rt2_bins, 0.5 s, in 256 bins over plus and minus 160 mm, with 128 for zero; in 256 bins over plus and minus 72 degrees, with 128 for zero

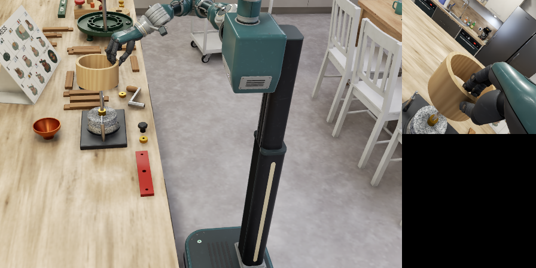R 476 -146 1193, 35 18 -92, 86 32 39, 4, tips 16 38 124, 26 58 125, 5 57 125, -10 43 56, -22 41 51. Base. Camera 440 1370 1959, -15 -80 -58, -99 15 6

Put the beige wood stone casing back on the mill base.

0 127 126 94 121 130 128 255 128 128 128 128 128 128 128 128 128 128 128 128 128 128 128 128 128 128
